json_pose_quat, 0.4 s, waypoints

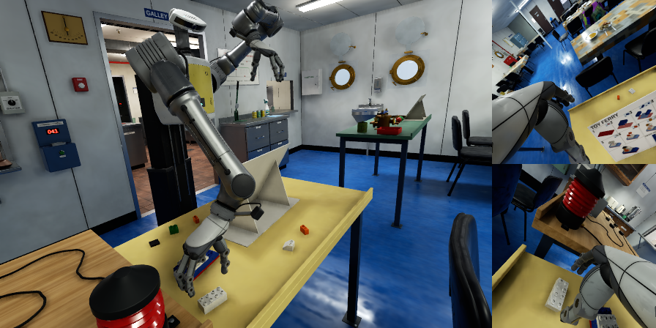R 416 -633 69, -2 -1 -100, -58 -82 2, 78, tips 11 3 134, 26 98 136, 7 98 135, -11 44 71. L 433 -42 542, -9 5 -99, -97 21 10, 104, tips 9 10 133, 25 -112 135, 6 -113 135, -11 -113 131. Base. Camera 683 -1054 477, -32 91 -27, 95 31 -8
{"right": {"position": [0.416, -0.633, 0.069], "rotation": [0.009, 0.953, -0.303, -0.006], "gripper": 0.078, "thumb": [0.011, 0.003, 0.134], "index": [0.026, 0.098, 0.136], "middle": [0.007, 0.098, 0.135], "ring": [-0.011, 0.044, 0.071]}, "left": {"position": [0.433, -0.042, 0.542], "rotation": [0.021, 0.626, -0.778, -0.048], "gripper": 0.104, "thumb": [0.009, 0.010, 0.133], "index": [0.025, -0.112, 0.135], "middle": [0.006, -0.113, 0.135], "ring": [-0.011, -0.113, 0.131]}, "base": [0.000, 0.000, 0.000]}

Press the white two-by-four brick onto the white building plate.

{"right": {"position": [0.422, -0.635, 0.059], "rotation": [0.009, 0.961, -0.278, -0.007], "gripper": 0.079, "thumb": [0.011, 0.004, 0.134], "index": [0.026, 0.098, 0.135], "middle": [0.007, 0.099, 0.136], "ring": [-0.011, 0.044, 0.072]}, "left": {"position": [0.432, -0.042, 0.542]}}
